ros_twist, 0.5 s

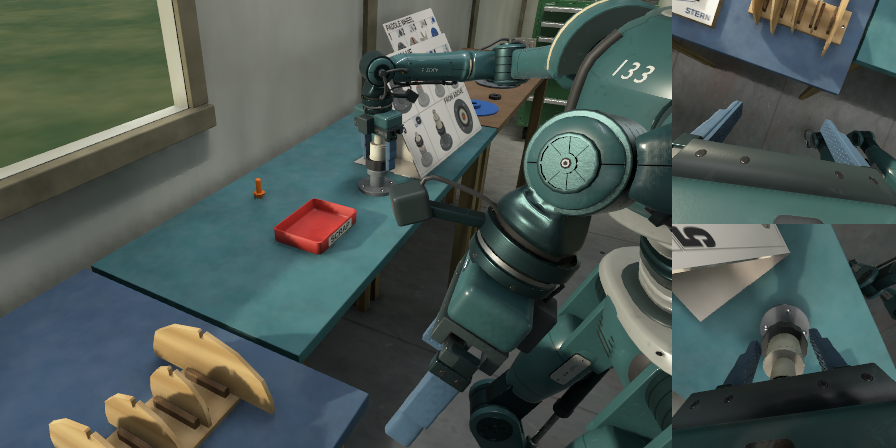R 414 -429 73, -6 -5 -100, -70 71 0, 68. L 333 353 221, 41 2 -91, -24 -96 -13, 110. Base. Camera 363 655 538, 12 -85 -51, -99 -14 -1

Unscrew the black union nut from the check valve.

right_twist: {linear: {x: 0.001, y: 0.000, z: 0.000}, angular: {x: 0.00, y: 0.00, z: -0.11}}
right_gripper: {position: 0.048}
left_twist: {linear: {x: 0.000, y: 0.000, z: 0.000}, angular: {x: 0.00, y: 0.00, z: 0.00}}
left_gripper: {position: 0.110}
cmd_vel: {linear: {x: 0.000, y: 0.000}, angular: {z: 0.000}}
